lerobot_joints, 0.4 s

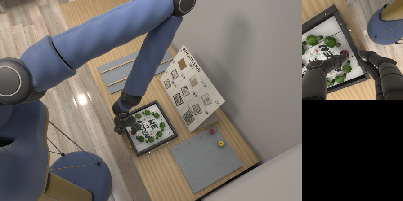R joints 124 63 137 142 13 -38 19, 123 -513 65, 0 -2 -100, 14 99 -2, 29, tips 0 -26 175, 15 26 178, -15 25 178. Torso joints 850. Base. Camera -342 -615 1187, 50 -3 -87, -9 -100 -2
{"j1.pos": 124.0, "j2.pos": 63.2, "j3.pos": 137.4, "j4.pos": 142.1, "j5.pos": 13.5, "j6.pos": -37.9, "j7.pos": 19.4, "grip.pos": 19, "thumb_x.pos": 0.0, "thumb_y.pos": -26.3, "thumb_z.pos": 175.4, "index_x.pos": 15.2, "index_y.pos": 26.0, "index_z.pos": 178.3, "middle_x.pos": -15.2, "middle_y.pos": 25.1, "middle_z.pos": 178.4, "t1.pos": 849.7, "forward.pos": 0.0, "left.pos": 0.0, "turn_left.pos": 0.0}

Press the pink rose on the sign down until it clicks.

{"j1.pos": 128.3, "j2.pos": 59.6, "j3.pos": 124.9, "j4.pos": 136.5, "j5.pos": 21.9, "j6.pos": -25.7, "j7.pos": 16.0, "grip.pos": 26, "thumb_x.pos": 0.0, "thumb_y.pos": -31.9, "thumb_z.pos": 176.9, "index_x.pos": 15.2, "index_y.pos": 29.9, "index_z.pos": 178.3, "middle_x.pos": -15.2, "middle_y.pos": 29.0, "middle_z.pos": 178.4, "t1.pos": 848.9, "forward.pos": 0.0, "left.pos": 0.0, "turn_left.pos": 0.0}
